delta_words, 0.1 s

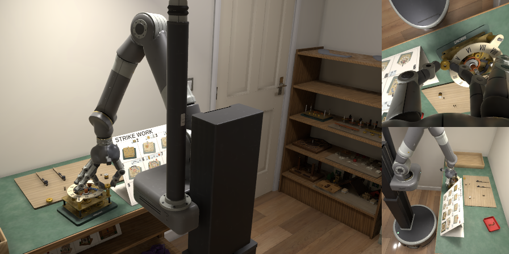R -320 724 1280, 0 100 0, -95 0 -31, 21, tips 0 -24 175, 30 118 163, 0 20 177, -30 116 164. Base. Camera 842, 1 35 94, 100 -3 0

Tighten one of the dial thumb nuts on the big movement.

R down 1 away 1 cw 25 close 15t500507498i500505495m500491497r500500500 B500500500
